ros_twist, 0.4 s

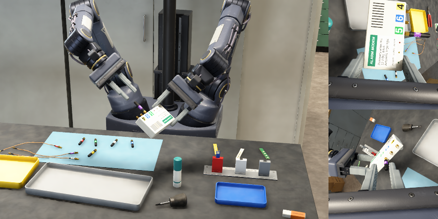R 557 2 267, 16 77 -62, 56 -59 -58, 22. L 520 106 191, 37 -62 -70, -24 -78 57, 70. Camera 1938 412 845, -89 -19 -40, -22 98 1

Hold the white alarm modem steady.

right_twist: {linear: {x: 0.003, y: 0.012, z: -0.009}, angular: {x: 0.00, y: 0.00, z: 0.00}}
right_gripper: {position: 0.022}
left_twist: {linear: {x: 0.001, y: 0.014, z: 0.015}, angular: {x: -0.08, y: 0.08, z: 0.13}}
left_gripper: {position: 0.059}
